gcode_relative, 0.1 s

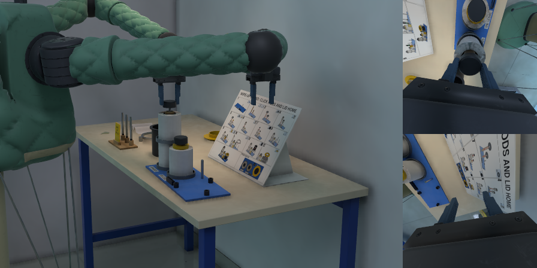R 801 -300 282, 0 0 -100, 95 -32 0, 58. L 602 -19 262, 0 0 -100, -95 32 0, 49. Base. Camera -720 -1828 697, 61 75 -24, 78 -63 0

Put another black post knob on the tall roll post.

T2 G91 G1 X0.2 Y-0.2 Z-3.7 A0.0 B0.0 C0.0 S38.6
